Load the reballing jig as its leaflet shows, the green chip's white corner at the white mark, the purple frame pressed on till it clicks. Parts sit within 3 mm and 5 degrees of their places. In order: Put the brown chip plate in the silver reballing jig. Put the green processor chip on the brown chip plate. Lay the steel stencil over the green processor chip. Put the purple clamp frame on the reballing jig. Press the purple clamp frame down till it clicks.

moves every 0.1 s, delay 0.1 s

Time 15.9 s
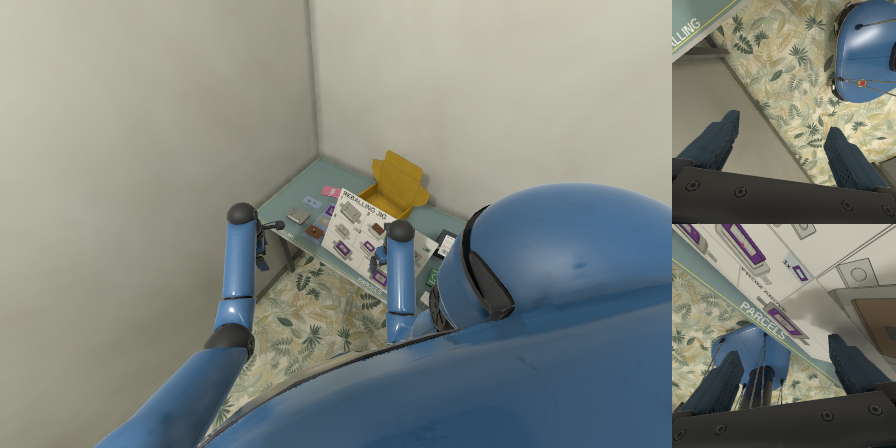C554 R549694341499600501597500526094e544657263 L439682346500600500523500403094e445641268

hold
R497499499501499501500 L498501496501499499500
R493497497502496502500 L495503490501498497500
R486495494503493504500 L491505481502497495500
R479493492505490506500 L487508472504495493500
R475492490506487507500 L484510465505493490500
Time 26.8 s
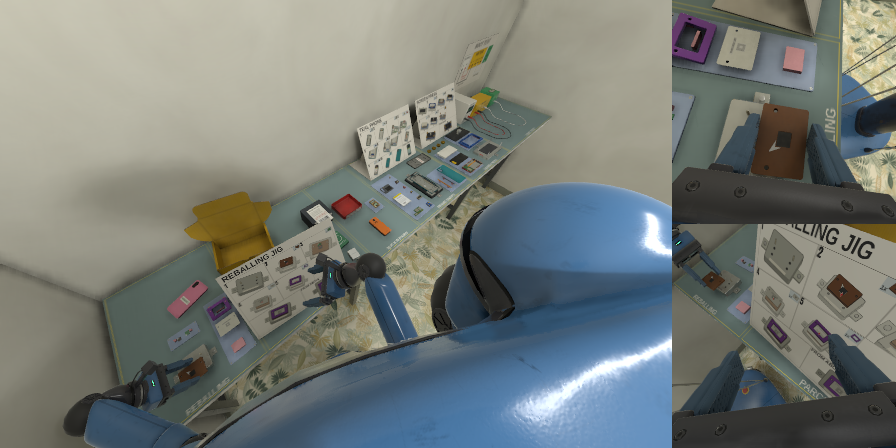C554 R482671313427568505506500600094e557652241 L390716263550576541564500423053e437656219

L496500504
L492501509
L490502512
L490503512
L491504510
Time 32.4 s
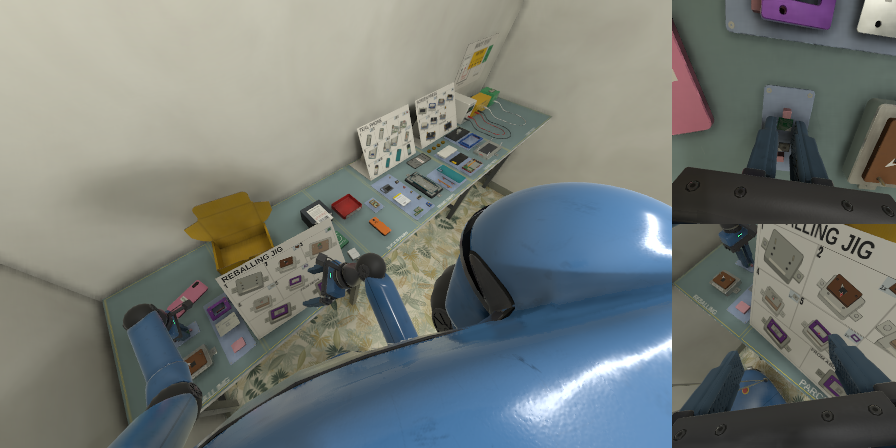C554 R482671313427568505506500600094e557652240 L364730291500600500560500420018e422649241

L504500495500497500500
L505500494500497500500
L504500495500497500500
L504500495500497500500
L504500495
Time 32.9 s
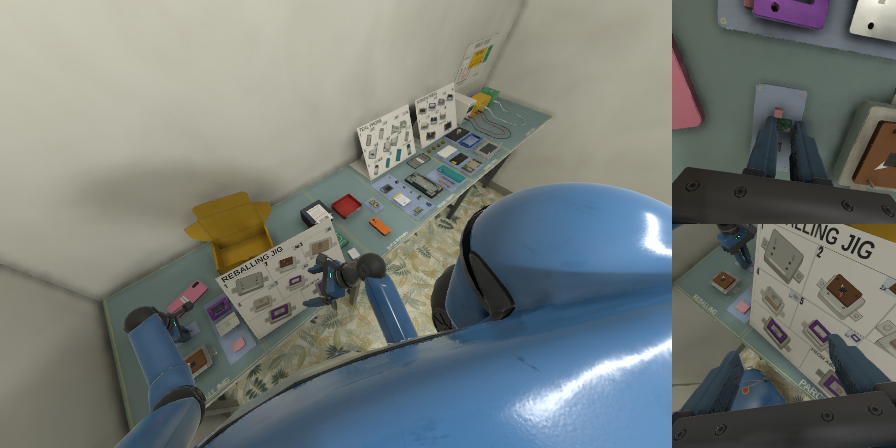C554 R482671313427568505506500600094e557652241 L365730289500600500563500422018e424650239

L504500496
L503500496
L502500497
L502500498
L501500499
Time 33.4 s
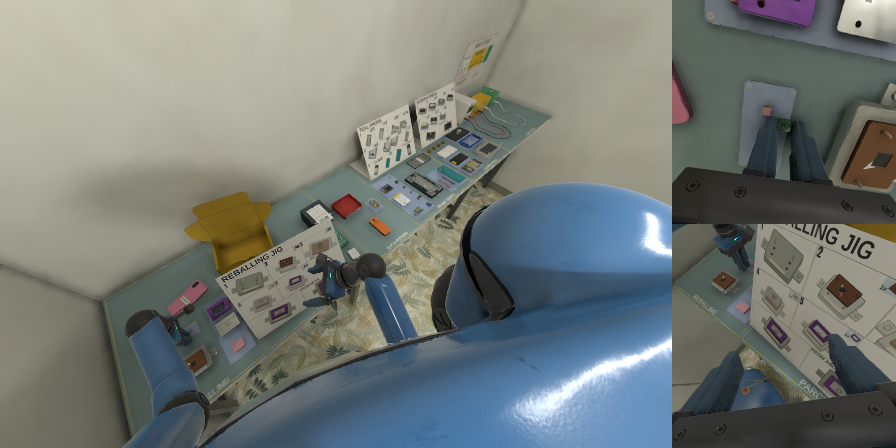C554 R482671313427568505506500600094e557652241 L367730287500600500564500423018e426652236

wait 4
L500500500
hold
hold
L500500499
hold
hold
L501500500
hold
hold
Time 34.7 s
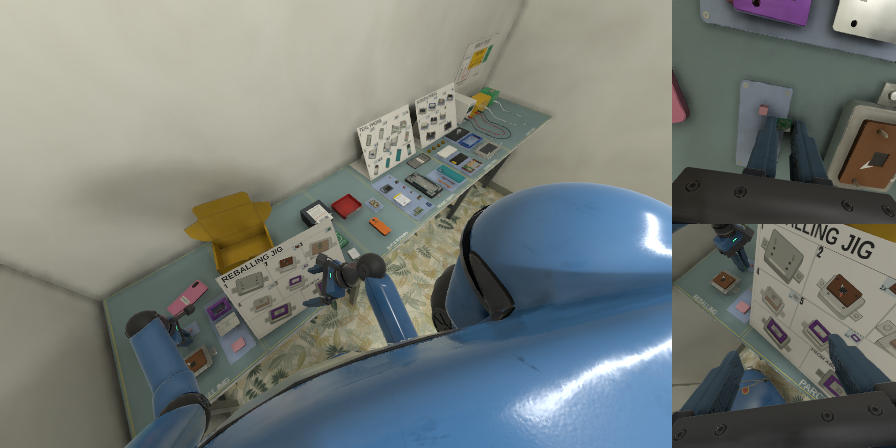C554 R482671313427568505506500600094e557652240 L368730287500600500564500423018e426652236

hold
L499500500500500500504
hold
L500499500
L500496501
L500491501
L500487500500499500500
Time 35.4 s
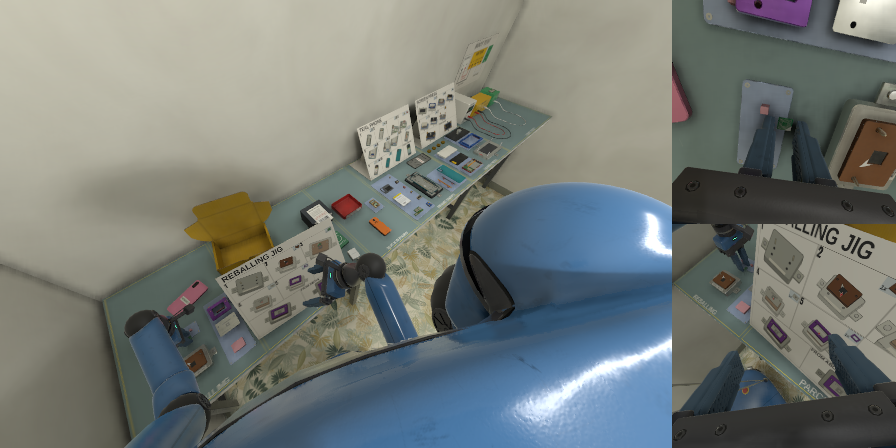C554 R482671313427568505506500600094e557652240 L367729287500600500564500423022e427652236

L500488500502495500500
L500491501505490499504
L501493501507486499500
L501493502508484499500
L500493502509484499500
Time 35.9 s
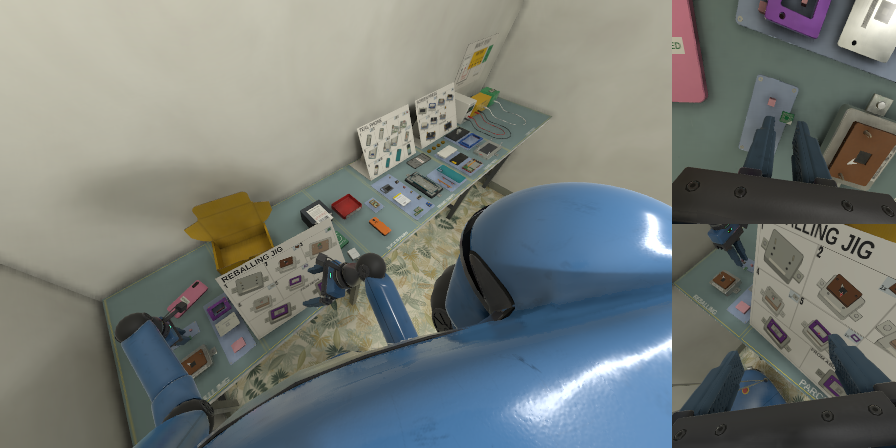C554 R482671313427568505506500600094e557652240 L368723288500600508576505435024e429653233

L500493501509484500500
L500492502508484500500
L501493502508484499500
L500493501509483499500
L501493501509483499500
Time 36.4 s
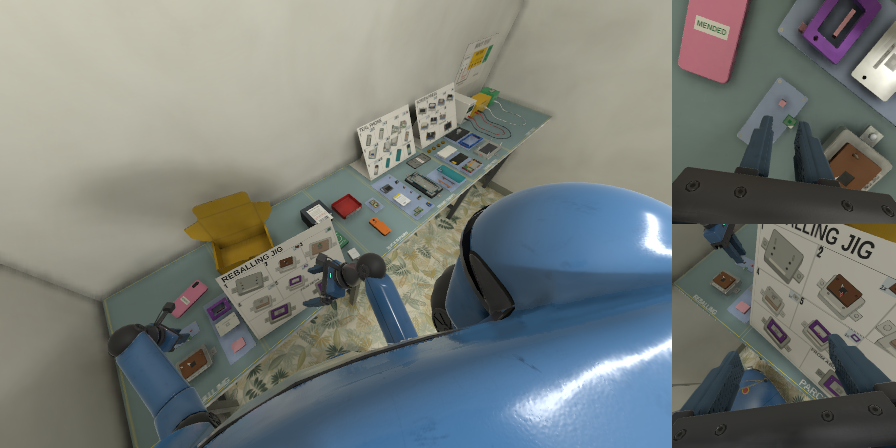C554 R482671313427568505506500600094e557652240 L368719289496597524592513464026e434655228

L501493501508484499500
L502494500508484499500
L503498499509484500500
L503501499509484500500
L502504500508484499500
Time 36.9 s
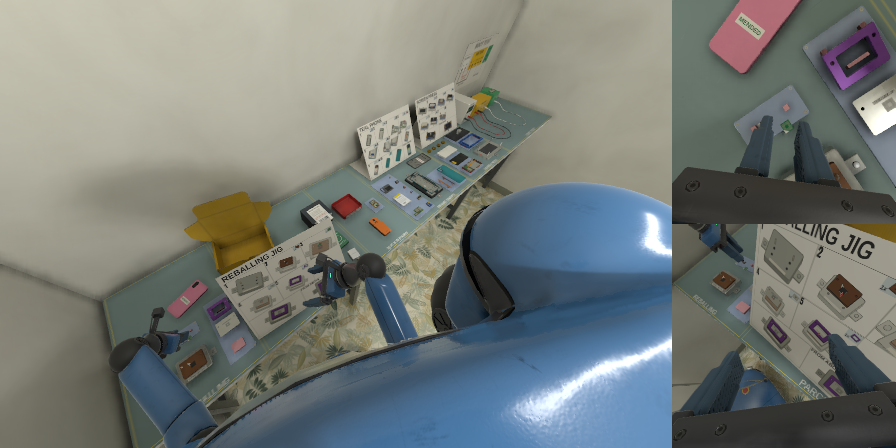C554 R482671313427568505506500600094e557652240 L369717288488592537599515497026e441657222

L501505501508483499500
L500506500508483500500
L499506500509484500500
L499506500509484499500
L499505500508484499500
